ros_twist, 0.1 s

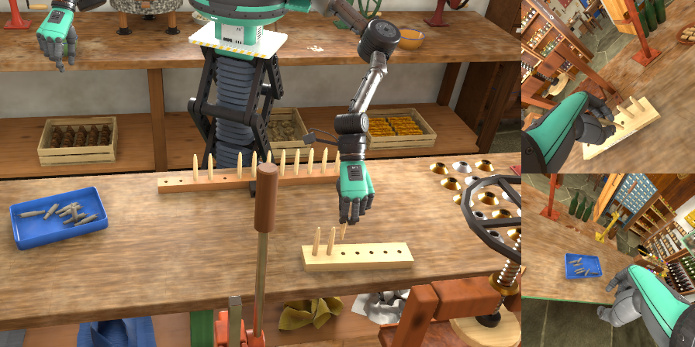R 491 -276 329, 0 0 -100, 99 14 0, 19, tips 15 23 125, 15 70 125, 6 44 74, -10 41 66, -21 39 59. L 541 516 124, -1 1 -100, -90 -44 0, 4, tips 15 -39 124, 22 -58 123, 4 -58 121, -10 -41 66, -21 -39 60. Base. Camera 1486 614 913, -77 -25 -59, -35 93 6

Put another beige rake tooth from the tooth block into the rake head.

right_twist: {linear: {x: 0.000, y: 0.000, z: 0.000}, angular: {x: 0.00, y: 0.00, z: 0.00}}
right_gripper: {position: 0.018}
right_thumb: {thumb_x: 0.000, thumb_y: 0.000, thumb_z: 0.000}
right_index: {index_x: 0.000, index_y: 0.000, index_z: 0.000}
right_middle: {middle_x: 0.000, middle_y: 0.000, middle_z: 0.000}
right_ring: {ring_x: 0.000, ring_y: 0.000, ring_z: 0.000}
right_little: {little_x: 0.000, little_y: 0.000, little_z: 0.000}
left_twist: {linear: {x: -0.067, y: -0.220, z: -0.002}, angular: {x: 0.02, y: -0.02, z: -0.36}}
left_gripper: {position: 0.000}
left_thumb: {thumb_x: 0.000, thumb_y: 0.000, thumb_z: 0.000}
left_index: {index_x: 0.000, index_y: 0.000, index_z: 0.000}
left_middle: {middle_x: 0.000, middle_y: 0.000, middle_z: 0.000}
left_ring: {ring_x: 0.000, ring_y: 0.000, ring_z: 0.000}
left_little: {little_x: 0.000, little_y: 0.000, little_z: 0.000}
cmd_vel: {linear: {x: 0.000, y: 0.000}, angular: {z: 0.00}}
